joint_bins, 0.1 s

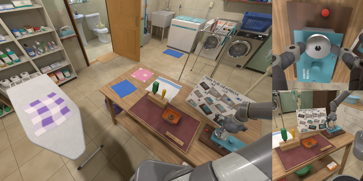R joints 64 40 26 107 -38 45 -5, 443 -366 914, 0 0 -100, 86 -51 1, 53, tips 0 -38 176, 30 94 176, 0 38 178, -30 96 176. Torso joints 810. Base. Camera 20 169 1681, 69 11 -71, 16 -99 0

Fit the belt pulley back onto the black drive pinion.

128 128 128 128 128 128 128 64 128 128 128 128 128 128 128 128 128 128 128 128 128 128 128 128
